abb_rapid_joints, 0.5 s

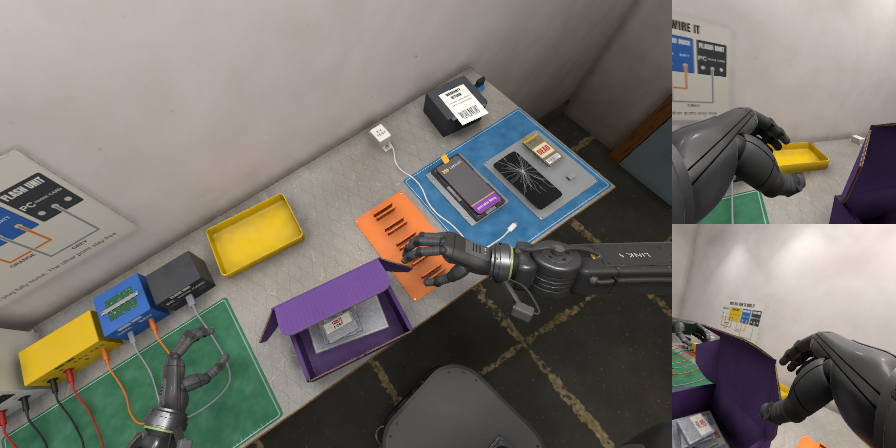R joints -14 55 -24 132 -23 -13 92, 415 -129 208, 43 65 -63, 79 7 61, 52, tips 13 7 104, 18 71 106, 3 72 105, -11 71 102, -23 74 92. L joints 50 58 -76 77 -1 32 115, 575 224 178, 7 -83 -55, -92 16 -37, 41, tips 13 -13 104, 18 -66 106, 3 -67 105, -11 -67 102, -23 -69 92. Torso joints 831. Base. Camera 341 44 808, 37 -20 -91, -67 -73 -11
T_ROB_R: MoveAbsJ [-13.7,55.2,-23.6,132.1,-22.6,-12.9,91.7], vmax, fine, tool0;
T_ROB_R: g_MoveTo 51.6;
T_ROB_R: Set_thumb [12.7,7.3,104.4];
T_ROB_R: Set_index [17.8,71.1,105.6];
T_ROB_R: Set_middle [2.9,71.9,105.5];
T_ROB_R: Set_ring [-10.8,71.5,101.7];
T_ROB_R: Set_little [-23.0,73.8,91.9];
T_ROB_L: MoveAbsJ [50.4,57.7,-76.0,76.5,-0.6,32.2,114.7], vmax, fine, tool0;
T_ROB_L: g_MoveTo 41.1;
T_ROB_L: Set_thumb [12.8,-12.7,104.1];
T_ROB_L: Set_index [17.7,-66.0,105.7];
T_ROB_L: Set_middle [3.0,-66.7,105.4];
T_ROB_L: Set_ring [-10.9,-67.4,101.9];
T_ROB_L: Set_little [-23.1,-68.8,91.6];
Set_torso [830.7];
Set_base [0.0,0.0,0.0];

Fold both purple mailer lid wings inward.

T_ROB_R: MoveAbsJ [-13.0,41.8,-40.8,134.9,-22.2,-36.9,86.3], vmax, fine, tool0;
T_ROB_R: g_MoveTo 51.4;
T_ROB_R: Set_thumb [12.7,7.2,104.4];
T_ROB_R: Set_index [17.3,70.7,105.6];
T_ROB_R: Set_middle [2.9,72.1,105.5];
T_ROB_R: Set_ring [-10.8,71.6,101.7];
T_ROB_R: Set_little [-22.9,73.8,92.0];
T_ROB_L: MoveAbsJ [53.5,57.1,-78.5,75.1,-1.6,31.3,119.6], vmax, fine, tool0;
T_ROB_L: g_MoveTo 41.2;
T_ROB_L: Set_thumb [12.8,-12.4,104.1];
T_ROB_L: Set_index [17.9,-65.5,105.9];
T_ROB_L: Set_middle [3.0,-66.1,105.4];
T_ROB_L: Set_ring [-10.9,-67.5,101.9];
T_ROB_L: Set_little [-23.6,-68.5,91.9];
Set_base [-0.1,0.1,0.0];
